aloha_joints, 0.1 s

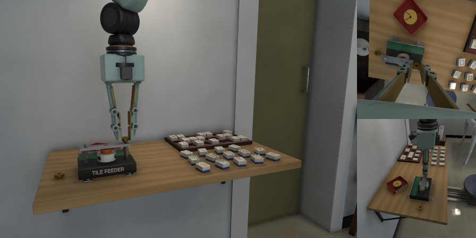R joints -39 57 89 0 34 -143, 705 551 119, 0 0 -100, 5 -100 0, 25. Torso joints 241. Camera -105 684 312, 92 -36 -18, -36 -93 0
[-0.685, 1.000, 1.550, -0.005, 0.588, -2.501, 0.14, 0.241]

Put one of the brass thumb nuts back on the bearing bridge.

[-0.683, 1.002, 1.546, 0.008, 0.594, -2.165, 0.11, 0.241]
